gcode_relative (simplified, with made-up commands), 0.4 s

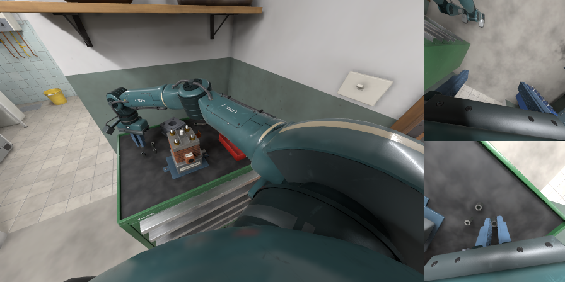R 629 -169 41, 0 0 -100, 86 52 0, 14. L 352 416 274, 0 0 -100, 0 100 0, 110. Base. Head -46 42. Camera 88 -59 463, 52 -53 -67, -72 -70 0

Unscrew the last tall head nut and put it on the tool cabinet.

T1 G91 G1 X2.3 Y0.8 Z-16.2 A0.3 B-0.1 C-0.9 S7.7
